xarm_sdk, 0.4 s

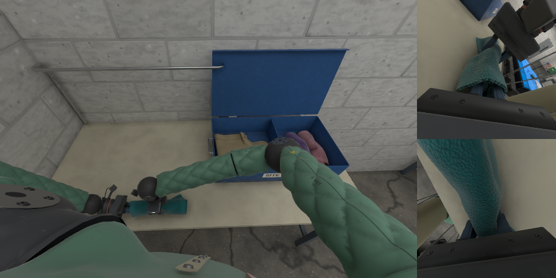R 335 351 16, 0 0 -100, 92 38 0, 35. L 297 424 35, 36 -88 -32, -74 -48 48, 14. Base. Head 20 49. Camera 133 38 861, 61 22 -76, 34 -94 0
right.set_servo_cartesian([335.4, 350.8, 15.6, -179.8, 0.0, 112.4])
right.set_gripper_position(274)
left.set_servo_cartesian([296.9, 423.8, 35.4, 123.9, -54.6, -6.7])
left.set_gripper_position(107)
base.move(0.0, 0.0, 0.0)
head.move(20.1, 48.8)

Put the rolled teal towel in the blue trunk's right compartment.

right.set_servo_cartesian([335.7, 350.7, 15.3, -180.0, 0.1, 112.4])
right.set_gripper_position(243)
left.set_servo_cartesian([296.8, 424.1, 35.3, 124.2, -54.8, -6.9])
left.set_gripper_position(72)
